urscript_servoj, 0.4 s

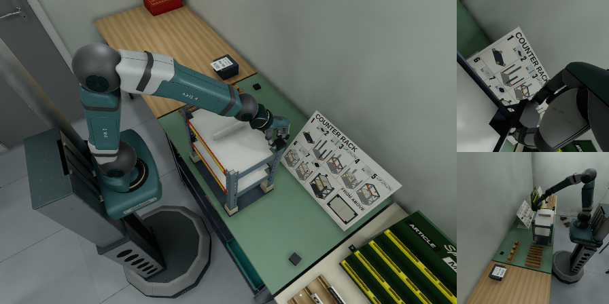R joints 18 8 118 12 -28, 554 -165 1182, 5 -31 -95, 100 6 3, 16, tips 13 26 124, 16 69 125, 7 45 62. Torso joints 739. Base. Camera 164 -531 1908, 25 48 -84, 88 -47 0
servoj([0.3194, 0.1331, 2.0538, 0.2155, -0.4883])
rq_move(212)
set_thumb([0.013, 0.026, 0.124])
set_index([0.016, 0.069, 0.125])
set_middle([0.007, 0.045, 0.062])
set_torso([0.739])
set_base([0.000, 0.000, 0.0000])

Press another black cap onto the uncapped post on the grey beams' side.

servoj([0.3187, 0.1204, 2.0389, 0.2579, -0.4906])
rq_move(196)
set_thumb([0.013, 0.021, 0.123])
set_index([0.016, 0.074, 0.125])
set_base([0.000, 0.000, -0.0001])
